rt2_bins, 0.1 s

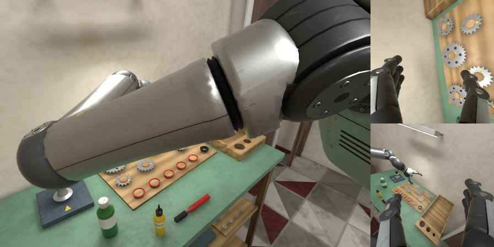R 512 -112 537, 51 81 -28, 85 -43 31, 126, tips 0 -75 145, 23 74 147, 0 74 147, -23 74 147. L 652 364 210, 71 -9 -70, -70 -15 -70, 123, tips 0 71 145, 23 -69 147, 0 -69 147, -23 -69 147. Base. Camera -116 427 603, 84 -24 -49, -27 -96 2

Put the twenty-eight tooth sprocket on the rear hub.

0 128 128 128 128 128 128 0 128 128 128 128 128 128 128 128 128 128 128 128 136 127 117 105 130 148 7 128 128 128 128 128 128 128 128 128 128 128 128 128 128 128
